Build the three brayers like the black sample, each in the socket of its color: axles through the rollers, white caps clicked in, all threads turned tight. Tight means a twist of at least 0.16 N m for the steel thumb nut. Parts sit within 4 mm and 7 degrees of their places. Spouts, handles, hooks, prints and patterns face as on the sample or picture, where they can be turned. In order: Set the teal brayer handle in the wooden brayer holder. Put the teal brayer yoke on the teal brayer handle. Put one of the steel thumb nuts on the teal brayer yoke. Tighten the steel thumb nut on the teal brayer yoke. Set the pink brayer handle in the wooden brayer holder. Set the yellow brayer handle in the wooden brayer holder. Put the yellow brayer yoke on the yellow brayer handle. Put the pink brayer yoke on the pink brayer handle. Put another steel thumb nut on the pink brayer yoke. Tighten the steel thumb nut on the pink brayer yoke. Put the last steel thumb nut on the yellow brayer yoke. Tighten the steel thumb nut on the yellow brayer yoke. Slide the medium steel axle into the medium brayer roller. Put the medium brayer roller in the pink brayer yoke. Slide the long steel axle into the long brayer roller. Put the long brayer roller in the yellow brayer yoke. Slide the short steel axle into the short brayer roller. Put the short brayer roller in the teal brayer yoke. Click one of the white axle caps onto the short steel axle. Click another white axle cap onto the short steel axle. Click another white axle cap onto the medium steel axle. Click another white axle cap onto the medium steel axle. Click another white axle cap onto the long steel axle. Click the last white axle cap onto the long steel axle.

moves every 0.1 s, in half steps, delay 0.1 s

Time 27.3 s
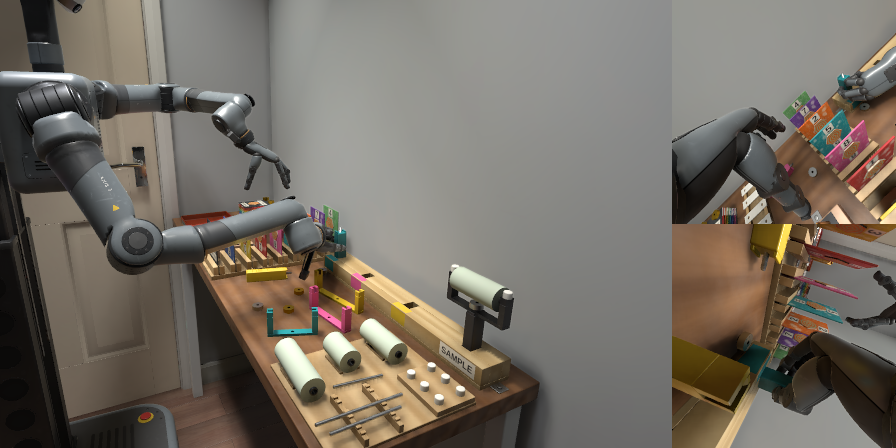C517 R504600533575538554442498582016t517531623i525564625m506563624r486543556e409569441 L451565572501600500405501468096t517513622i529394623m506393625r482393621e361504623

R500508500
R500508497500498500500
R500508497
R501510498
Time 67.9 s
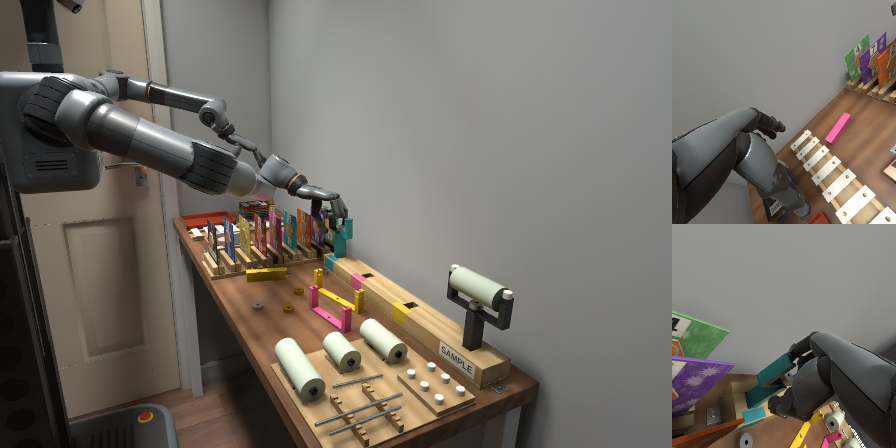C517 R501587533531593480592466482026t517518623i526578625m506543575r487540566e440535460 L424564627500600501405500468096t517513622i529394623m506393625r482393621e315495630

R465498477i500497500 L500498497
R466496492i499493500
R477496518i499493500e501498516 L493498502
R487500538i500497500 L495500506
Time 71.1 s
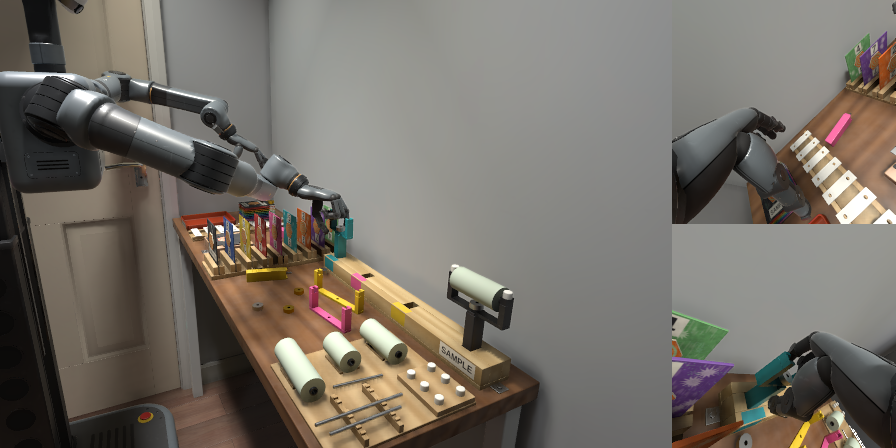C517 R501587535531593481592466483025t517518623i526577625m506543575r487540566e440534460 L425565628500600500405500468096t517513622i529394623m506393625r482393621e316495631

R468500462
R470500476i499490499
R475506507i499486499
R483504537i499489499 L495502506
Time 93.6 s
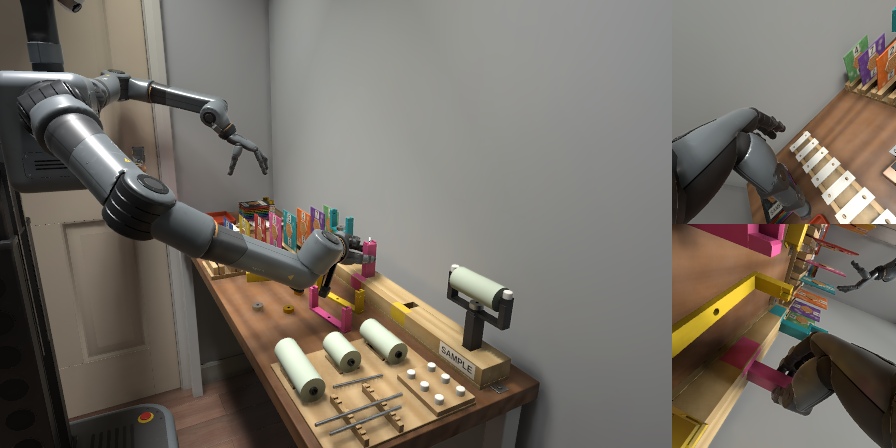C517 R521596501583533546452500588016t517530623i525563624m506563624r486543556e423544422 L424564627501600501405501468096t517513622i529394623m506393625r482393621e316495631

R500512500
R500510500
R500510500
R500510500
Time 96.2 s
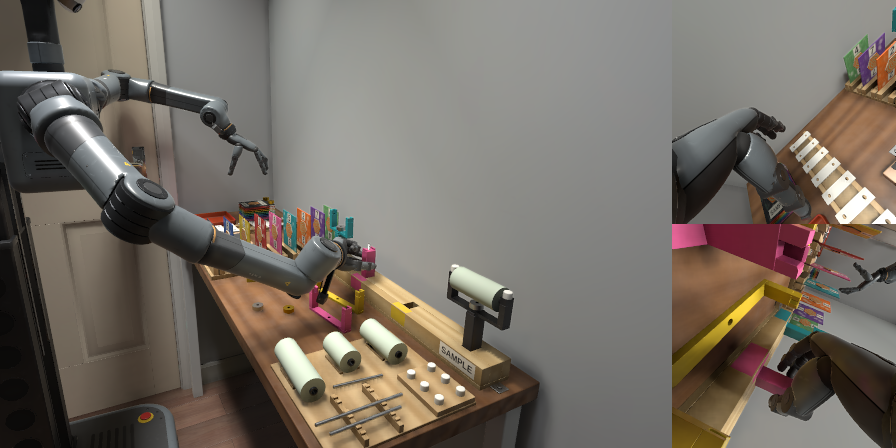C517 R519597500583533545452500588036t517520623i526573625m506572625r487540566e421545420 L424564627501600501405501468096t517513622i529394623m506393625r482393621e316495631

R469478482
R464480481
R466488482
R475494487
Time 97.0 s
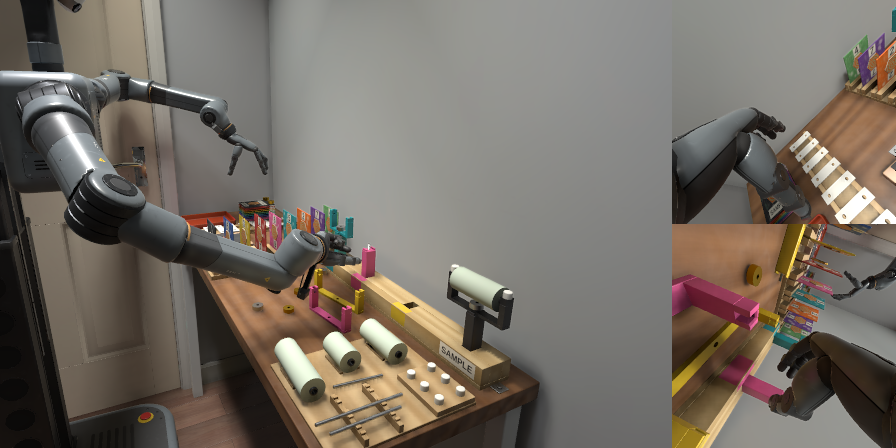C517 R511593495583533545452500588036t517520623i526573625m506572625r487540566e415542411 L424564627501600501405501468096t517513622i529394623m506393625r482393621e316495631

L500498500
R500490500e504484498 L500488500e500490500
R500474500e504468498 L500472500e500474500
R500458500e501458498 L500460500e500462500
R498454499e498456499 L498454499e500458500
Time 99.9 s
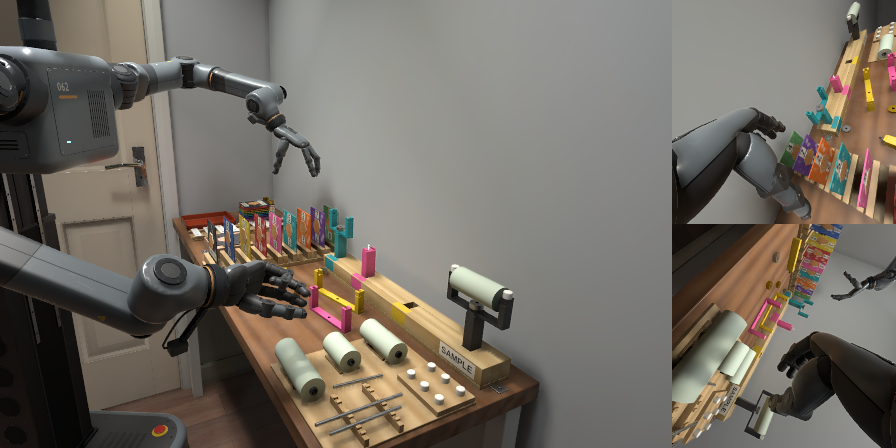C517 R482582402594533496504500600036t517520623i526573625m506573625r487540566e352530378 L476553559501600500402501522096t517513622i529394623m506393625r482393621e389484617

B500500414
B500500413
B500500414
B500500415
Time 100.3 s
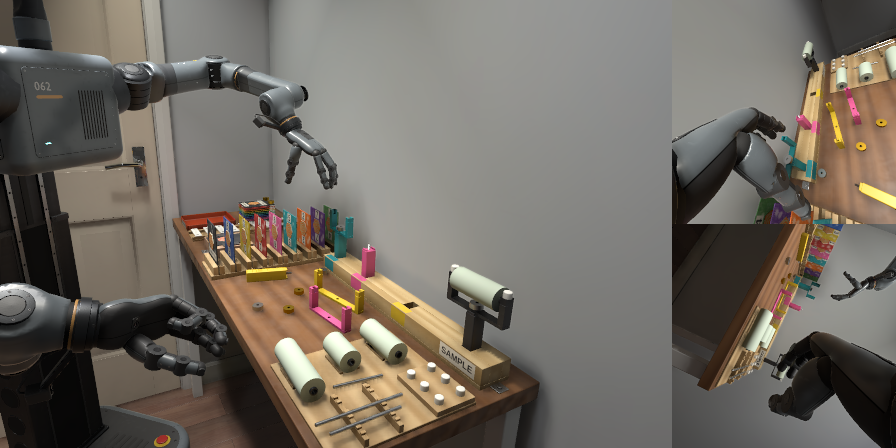C517 R452582367590533473529500596036t517520623i526573625m506572625r487540566e321529376 L486553520501600500411501545096t517513622i529394623m506393625r482393621e416484598

B500500416
B500500418
B500500422
B500500426
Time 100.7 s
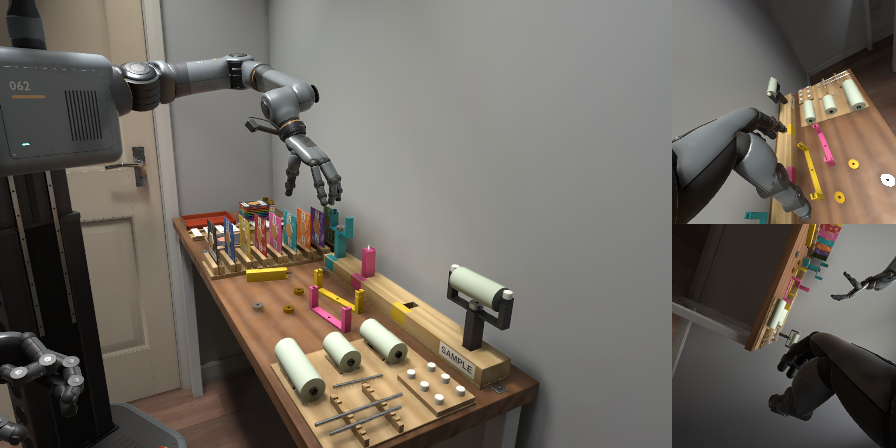C517 R416582341581533452551500586036t517520623i526573625m506572625r487540566e291529382 L486553481501600500425501566096t517513622i529394623m506393625r482393621e437484574

B500500430
R502500501 B500500435
B500500440
B500500446
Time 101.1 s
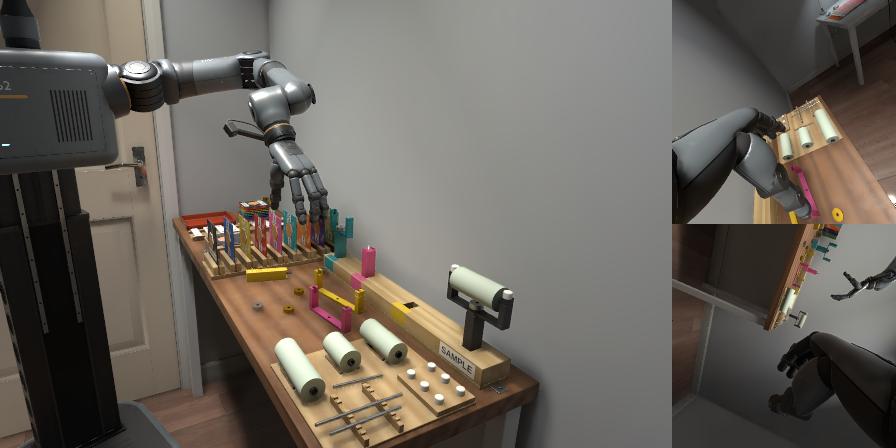C517 R382582326570533436568500574036t517520623i526573625m506572625r487540566e269530392 L479553450501600500440501580096t517513622i529394623m506393625r482393621e449484552

B500500452
B500500459
R502500501 L500500503 B500500466
B500500472
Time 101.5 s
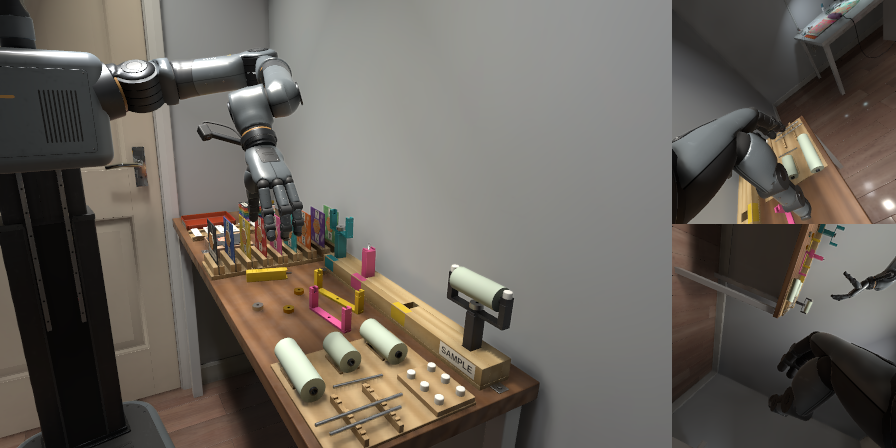C517 R357582321560533427577500564036t517520623i526573625m506572625r487540566e255530400 L471553430501600500451501587096t517513622i529394623m506393625r482393621e455484536

R502498501499500502500 B500500479
R502498501 L502500501 B500500487
R504500501 L503500502
B507500500
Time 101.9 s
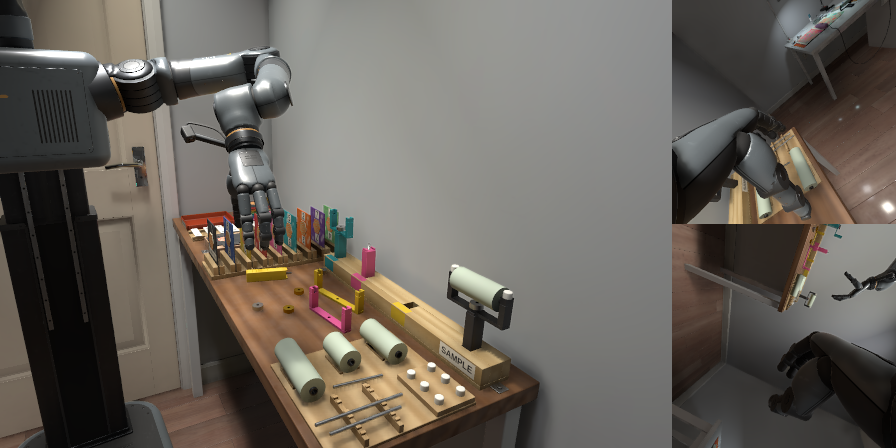C517 R348582320556533424580501559036t517520623i526573625m506572625r487540566e251530403 L467553422501600500456501590096t517513622i529394623m506393625r482393621e456484531

R502498501 B519500500
L502502497 B534500500
B546500500
B555500500
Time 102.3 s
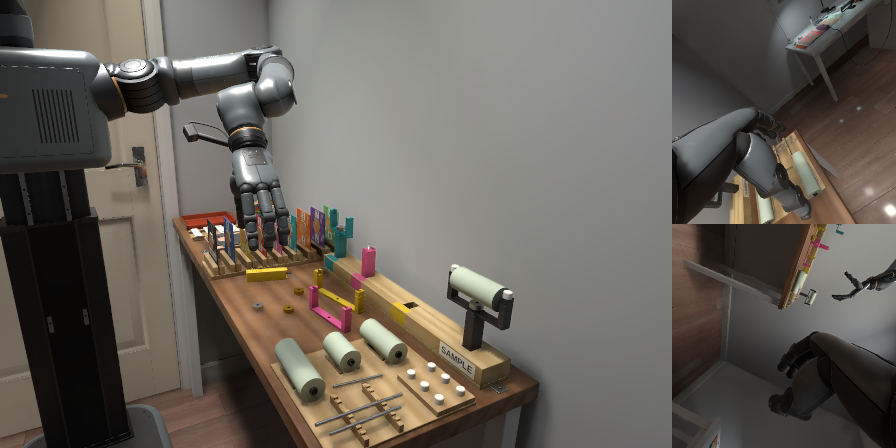C517 R353581312556532424581501559036t517520623i526573625m506573625r487540566e258530393 L472552415501600499456501590096t517513622i529394623m506393625r482393621e463484520

B559500499
B559500499
B554500499
R498498503 B545500500
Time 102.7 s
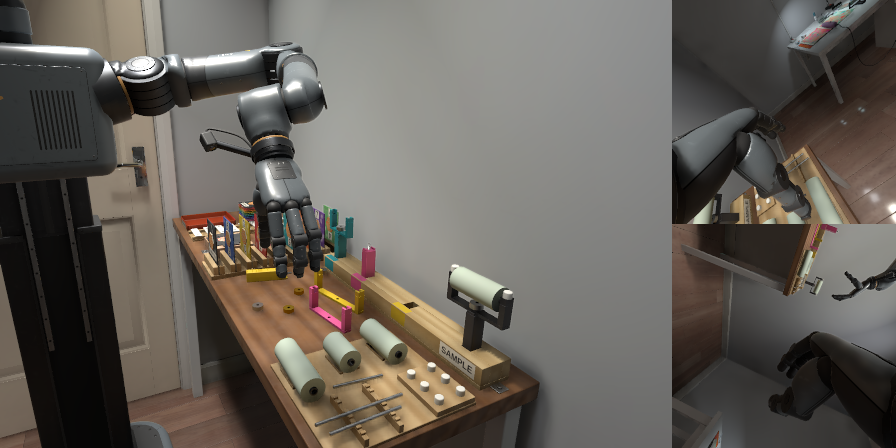C517 R367582290556533424581501559036t517520623i526573625m506572625r487540566e271530372 L486553393501600500456501590096t517513622i529394623m506393625r482393621e477484499

B534500500
B520500500
B506500501
B499500506
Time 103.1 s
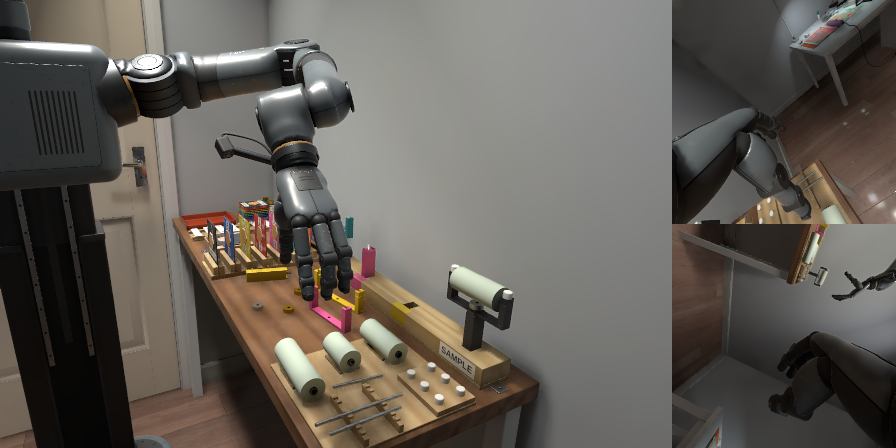C517 R374583279556534424581501559036t517520623i526573625m506572625r487540566e277530364 L493554381500600500456500590096t517513622i529394623m506393625r482393621e482484491

B499500514
B500500524
R505504496 L507504498 B500500533
R508504496 L506504499 B500500540
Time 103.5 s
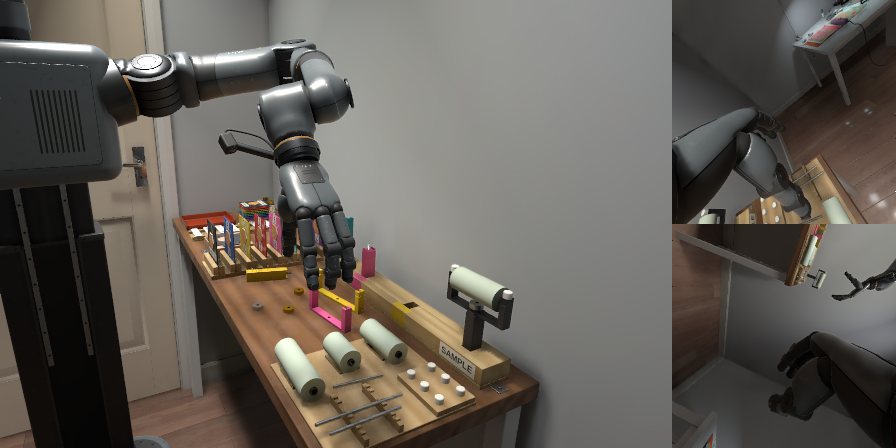C517 R381582282559533426578501563036t517520623i526573625m506572625r487540566e282530360 L495553390501600499452501588096t517513622i529394623m506393625r482393621e480484499

B500500547
R499496504 B500500553
L499498504 B500500559
B500500564
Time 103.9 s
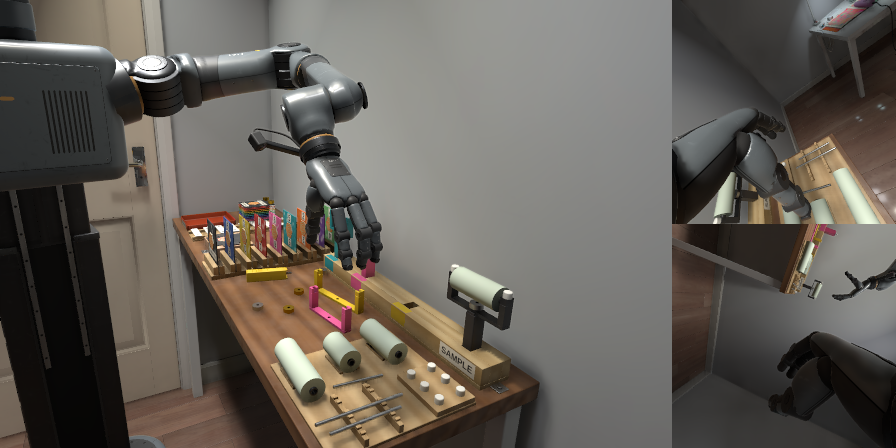C517 R407582287569533436568501573036t517520623i526573625m506572625r487540566e299530350 L505553411501600500440501580096t517513622i529394623m506393625r482393621e472484518

R503500500 B500500570
B500500575
R500498503500498500500 B500500579
R500498503 B500500581
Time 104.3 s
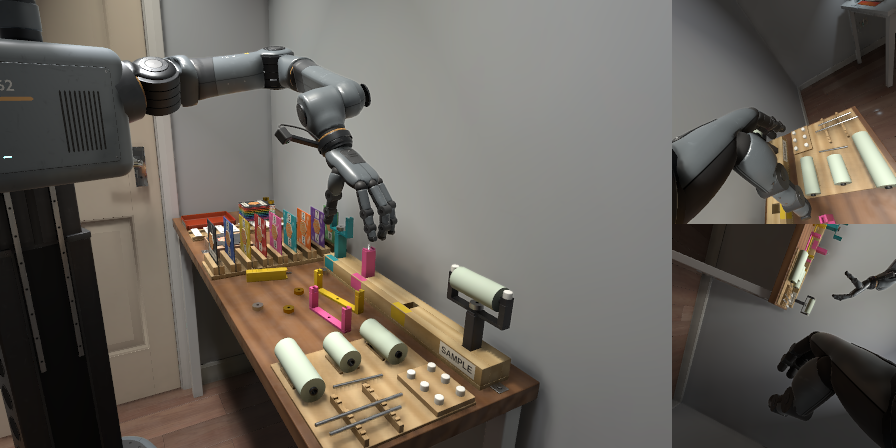C517 R443582302581533452551501586036t517520623i526573625m506572625r487540566e325530340 L512553443501600500425501566096t517513622i529394623m506393625r482393621e457484542

B500500583
L499500502 B500500585
B500500586
B500500586
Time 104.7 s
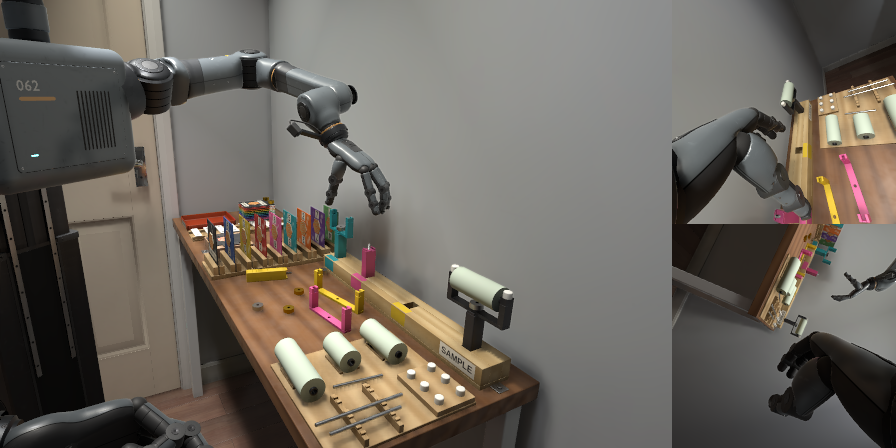C517 R479582329591533474528501596036t517520623i526573625m506572625r487540566e356530337 L512553483501600500411501545096t517513622i529394623m506393625r482393621e434484565

B500500584
B500500582
B500500580
B500500577
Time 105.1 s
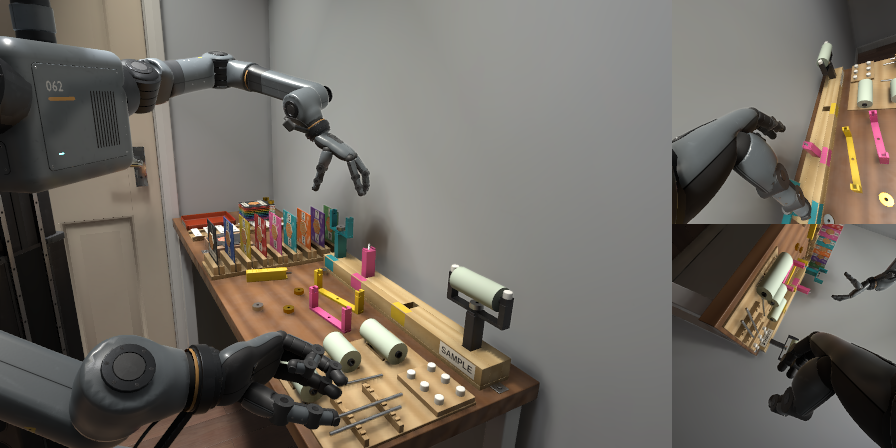C517 R508582363594533497503501600036t517520623i526573625m506572625r487540566e386530341 L502553521501600500402501522096t517513622i529394623m506393625r482393621e406484581

B500500572
B500500567
R498500499 B500500561
L500498497 B500500555
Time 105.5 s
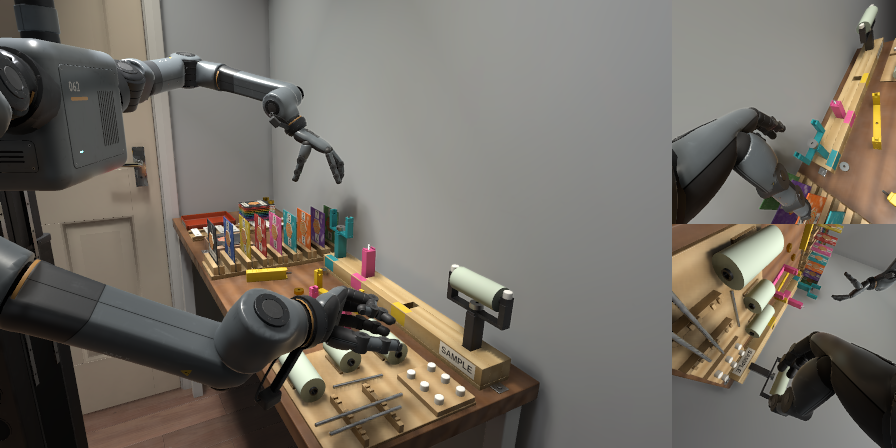C517 R525582398593533516482501598036t517520623i526573625m506572625r487540566e410530349 L486553550501600500400501501096t517513622i529394623m506393625r482393621e381484589

R500500497 B500500548
B500500541
R500500497 L501500498 B500500534
B500500526
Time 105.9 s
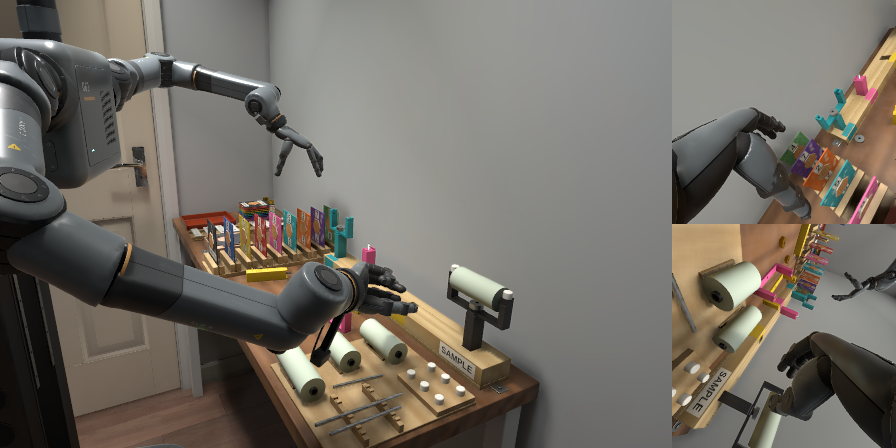C517 R532582422590533529469501595036t517520623i526573625m506573625r487540566e423530357 L472553567501600500401501487096t517513622i529394623m506393625r482393621e365484591

L501500498 B500500518
R500500497500502500500 B500500510
L502500497
R500500497
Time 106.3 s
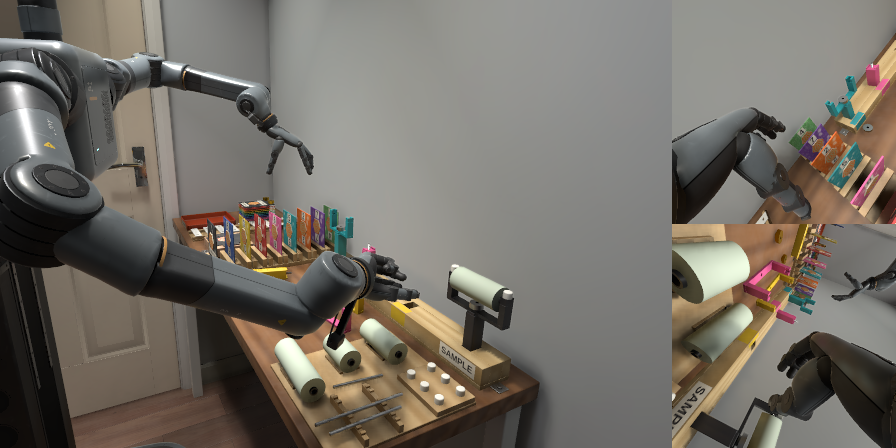C517 R534582430589533533465501594036t517520623i526573625m506573625r487540566e427530360 L467553573501600500402501482096t517513622i529394623m506393625r482393621e360484592

hold
hold
hold
hold
R502498504502502501500
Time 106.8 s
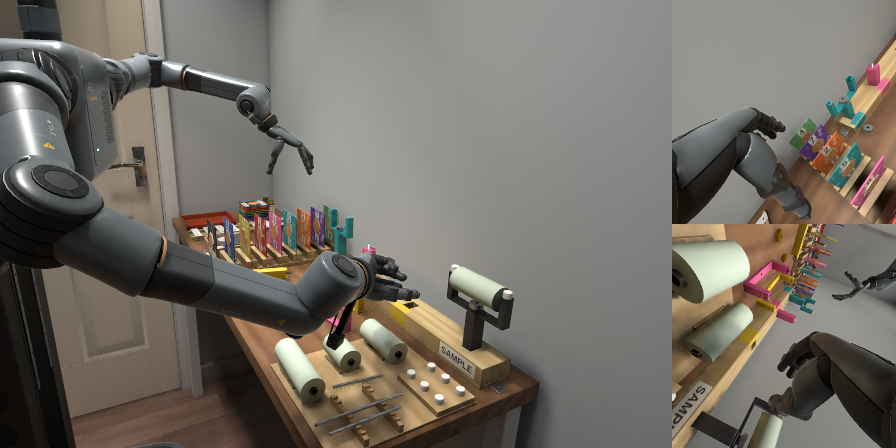C517 R534582429589533533465501594036t517520623i526573625m506573625r487540566e427530359 L468553572501600500402501483096t517513622i529394623m506393625r482393621e361484592

R507494515506506505500
R512490528512510511500e510504510
R516486546517516517500e515502513
R516486563523522526500e521506518
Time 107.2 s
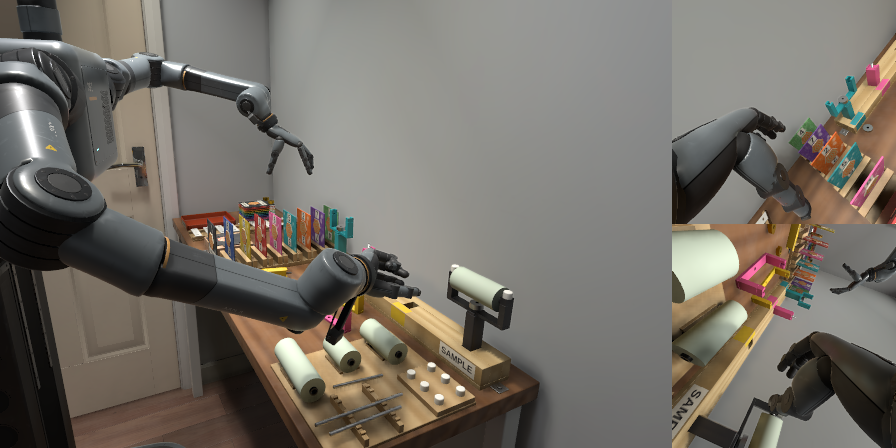C517 R535581433588536530471493595036t517520623i526573625m506572625r487540566e428530361 L468553572501600501402501483096t517513622i529394623m506393625r482393621e361484592

R508490580526524536500e525508523
R497498596527522547500e528510530
R476504614528520557500e531508535
R447512630525516568500e535506538
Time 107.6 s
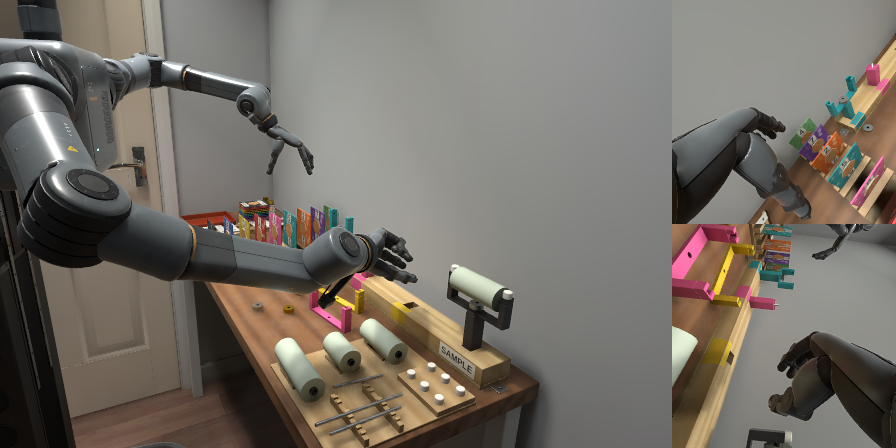C517 R536580451579557524493470595036t517520624i526573625m506573625r487540566e434532368 L468553572501600501402501483096t517513622i529394623m506393625r482393621e361484592

R415516644518506577500e537504541
R380516648510498581500
R339512650502484586500e539496545
R313504631493476584500e540490547
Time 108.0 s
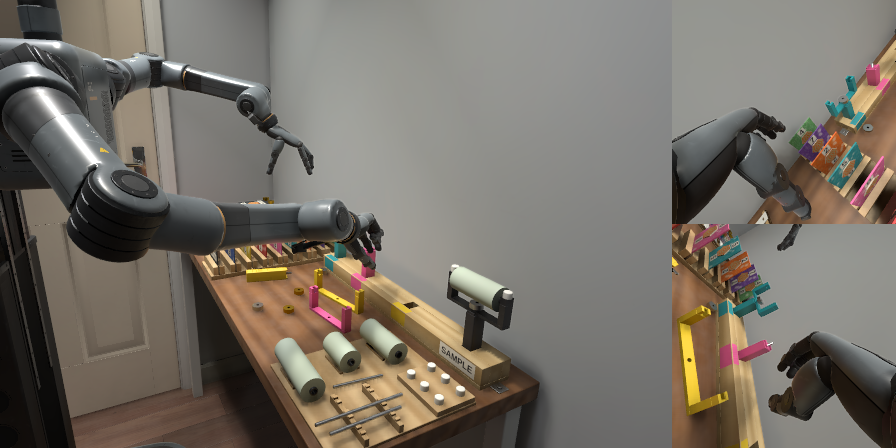C517 R513585482537588529516463591036t517520624i526573625m506573625r487540566e442533377 L468553572501600501402501483096t517513622i529394623m506393625r482393621e361484592

R292490609487468579500
R283480580480462572500
R291472549476458564500
R310468520474458553500e527486537
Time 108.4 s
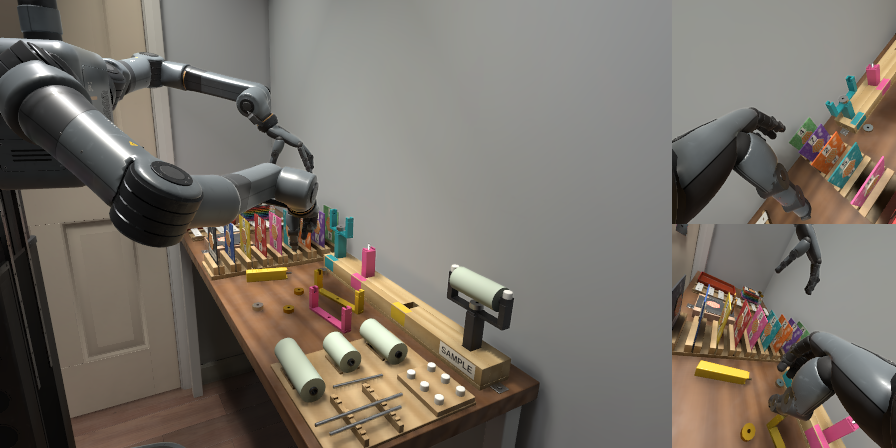C517 R467583503479596519509482598036t517520624i526573625m506573625r487540566e449531387 L468553572501600501402501483096t517513622i529394623m506393625r482393621e361484592

R338466498477460542500e524486532
R373468487479466532500e517490527
R410476484484474523500e512494521
R449486488489484515500e508494513
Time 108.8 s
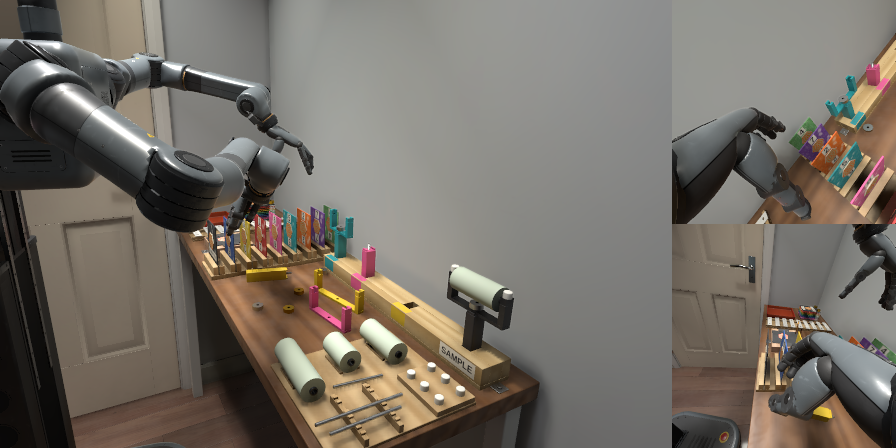C517 R434575501451587494485498599036t517520624i526573625m506573625r487540566e453529392 L468553572501600500402501483096t517513622i529394623m506393625r482393621e361484592

R482494494
R498498499
hold
hold
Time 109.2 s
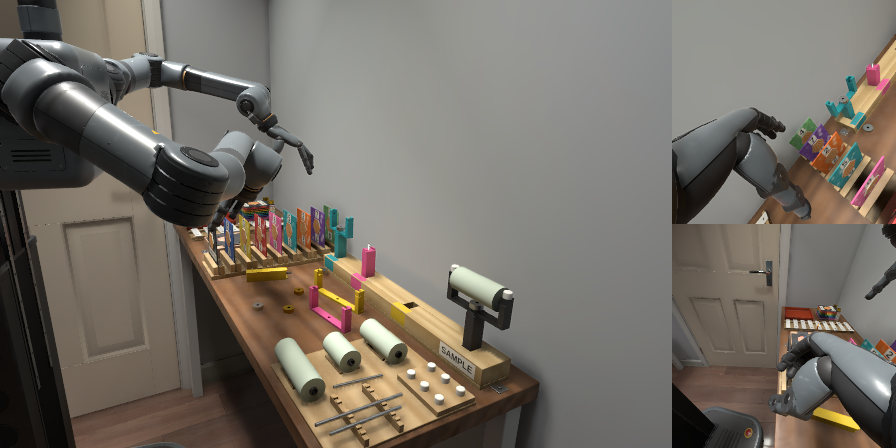C517 R429574500448584489480501598036t517520624i526573625m506573625r487540566e453529393 L468553572501600501402501483096t517513622i529394623m506393625r482393621e361484592

hold
hold
R512500507t500496500i500504500m500505500
R528502516t500493500i501507500m500507500
R552510528
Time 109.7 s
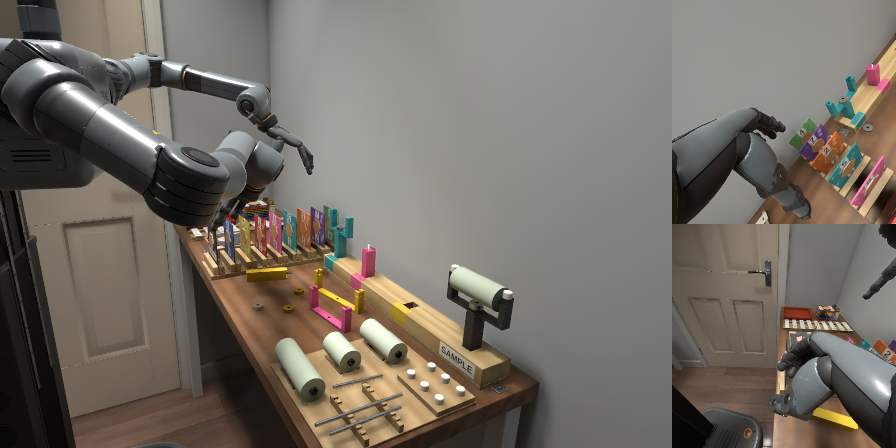C517 R432574501447584489480500598042t517518624i526576625m506576625r487540566e454529395 L468553572501600501402501483096t517513622i529394623m506393625r482393621e361484592

R570522536
R578536542
R578552542500500500500
R571566539500500500500
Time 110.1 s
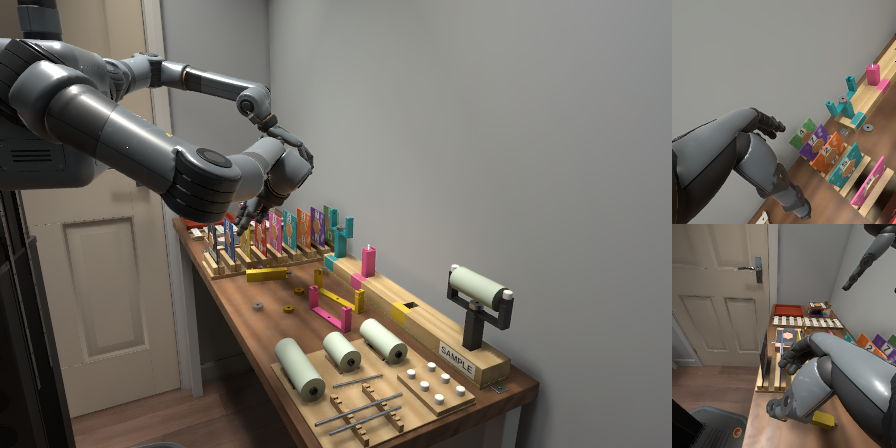C517 R448581510447584489480500598050t517514624i527580625m506579625r487540566e455531407 L468553572501600501402501483096t517513622i529394623m506393625r482393621e361484592

R562576533
R548582525
R536580519
R522566511
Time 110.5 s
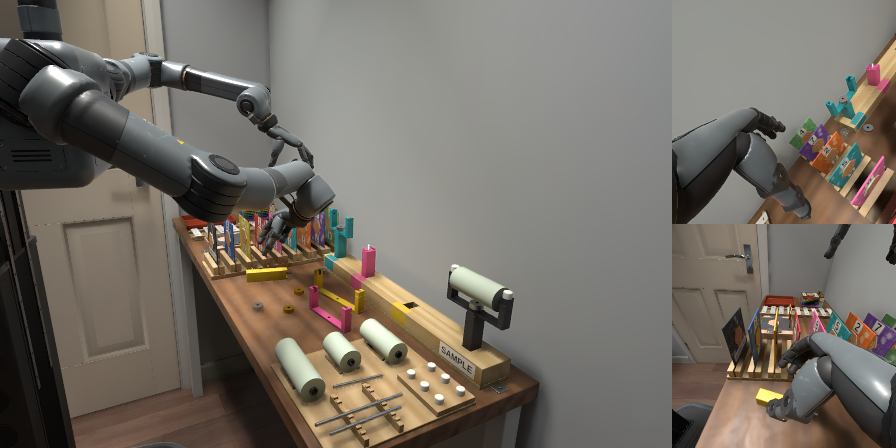C517 R458598516446584489480500598050t517514624i527580625m506579625r487540566e452536422 L468553572501600501402501483096t517513622i529394623m506393625r482393621e361484592

R511544505
R504522501
hold
hold
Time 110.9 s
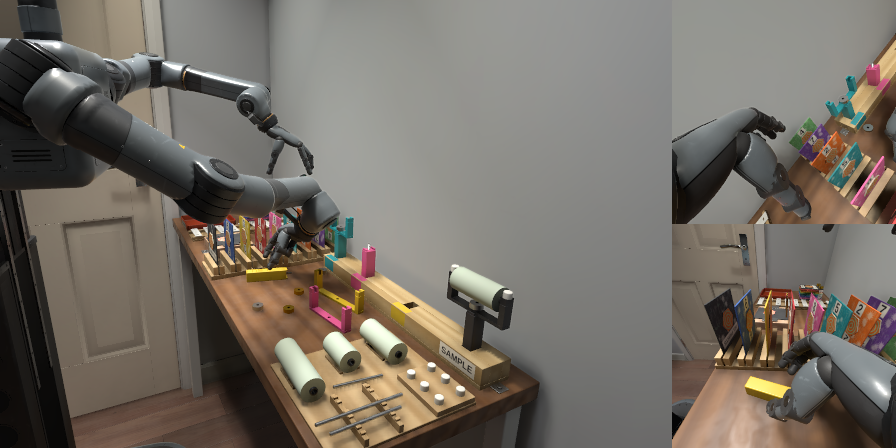C517 R460604517447584489480500598050t517514624i527580625m506579625r487540566e451537426 L468553572501600501402501483096t517513622i529394623m506393625r482393621e361484592

R500500500500500500500
R500500500
hold
hold
hold
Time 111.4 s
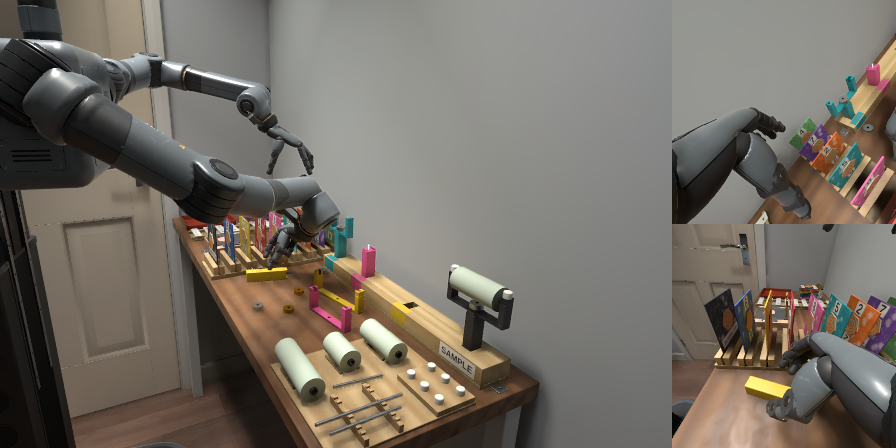C517 R460604517447584489480500598050t517514624i527580625m506579625r487540566e451537426 L468553572501600500402501483096t517513622i529394623m506393625r482393621e361484592

R500504500
R499512502500498500500
R499520502500496500500
R500526503501496498500
R500528503
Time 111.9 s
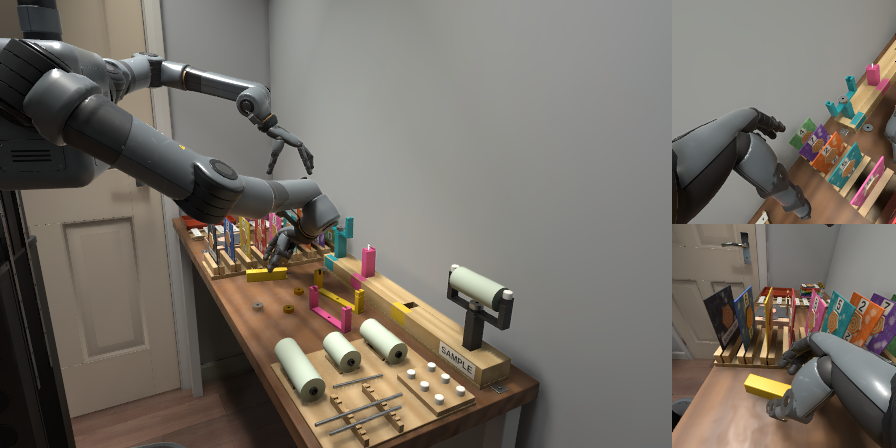C517 R460607517447584488478500598050t517514624i527580625m506579625r487540566e449538429 L468553572501600501402501483096t517513622i529394623m506393625r482393621e361484592

R500526500500498500500
R500520500
R500512500
R500506500
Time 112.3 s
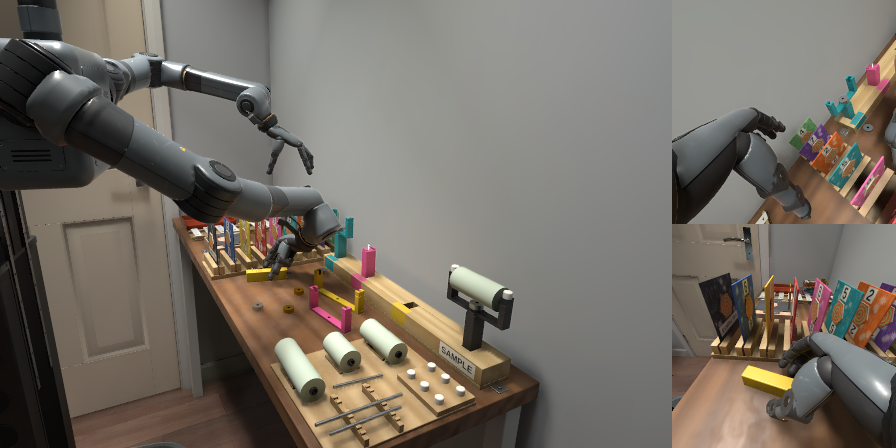C517 R460612517447584487477500597050t517514624i527580625m506579625r487540566e448539433 L468553572501600501402501483096t517513622i529394623m506393625r482393621e361484592

R500502500
hold
hold
Rt500504500i500497500m500497500
Rt500506500i500495500m500495500
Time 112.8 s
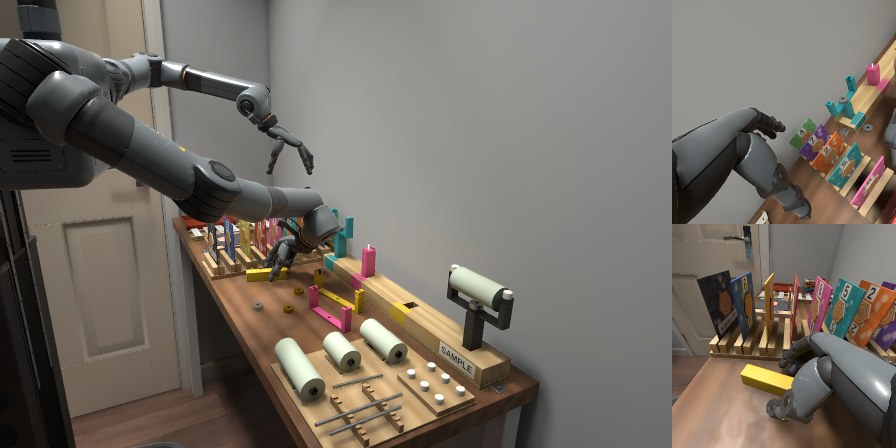C517 R460613517448584488477500597049t517514624i526579625m506579625r487540566e448539433 L468553572501600500402501483096t517513622i529394623m506393625r482393621e361484592

Rt500506500m500495500
Rt500505500i500495500m500495500
Rt500504500i500495500m500495500
Rt500504500i500495500m500495500
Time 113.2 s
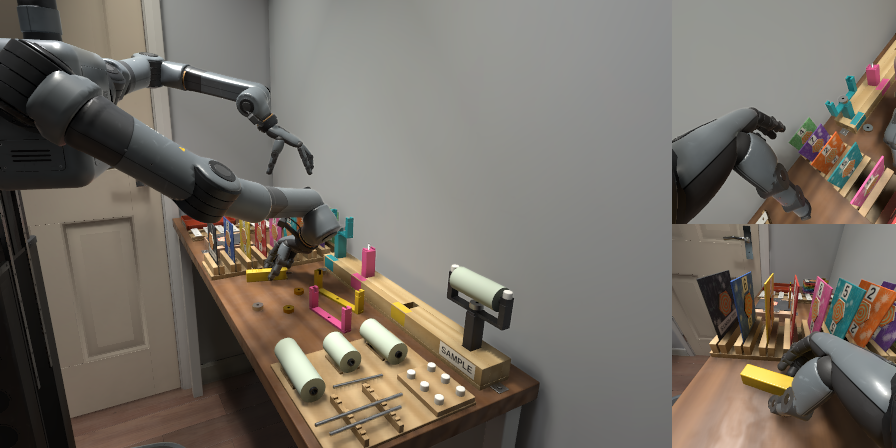C517 R460613517448584488477500597036t517521624i526573625m506573625r487540566e448539433 L468553572501600500402501483096t517513622i529394623m506393625r482393621e361484592

Rt500504500i500495500m500495500
Rt500504500i499495500m500495500
Rt500504500i499495500m500495500
Rt500504500i499495500m500495500
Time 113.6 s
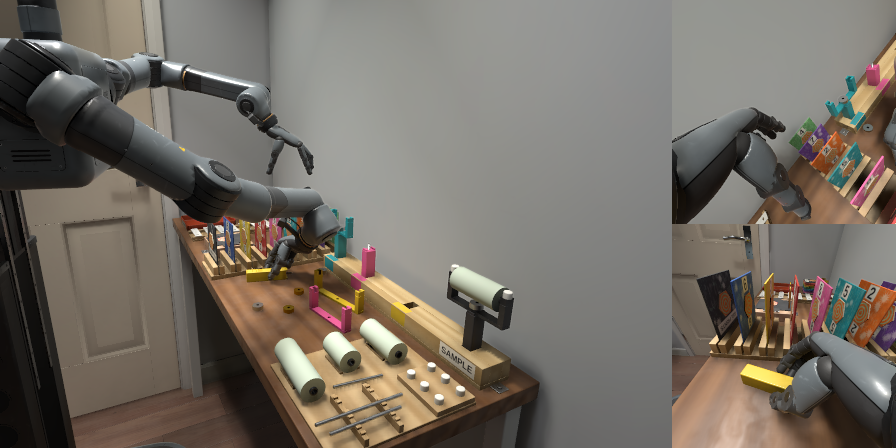C517 R460613517448584488477500597026t517525624i525567625m506567625r487540566e448539433 L468553572501600500402501483096t517513622i529394623m506393625r482393621e361484592

Rt500504500i499494500m500495500
Rt500504500i499494500m500495500
Rt500502500i499494500m500499500
Rt501510497i500495498m500495497r500500499
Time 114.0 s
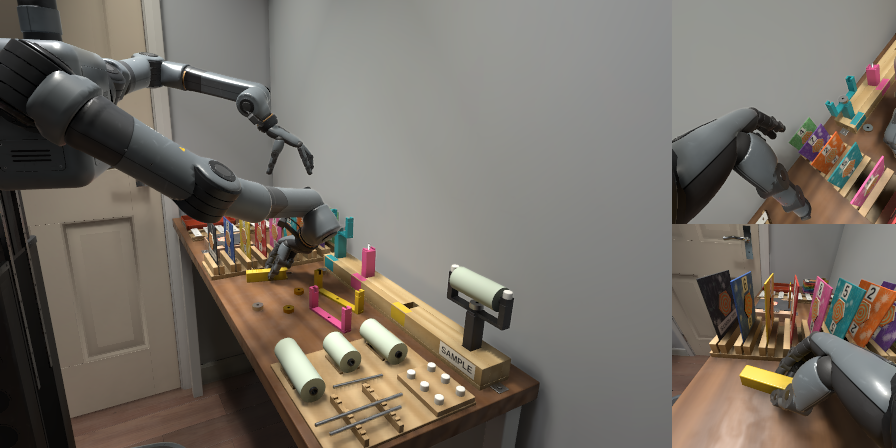C517 R460613517448584488477500597019t517527624i525562625m506563625r487540566e448539433 L468553572501600500402501483096t517513622i529394623m506393625r482393621e361484592

Rt502521493i499491496m500491495r500500497
Rt503529489i499487494m500487494
Rt502521493i499490496m500491496r500500497
Rt502518494i499491497r500500497
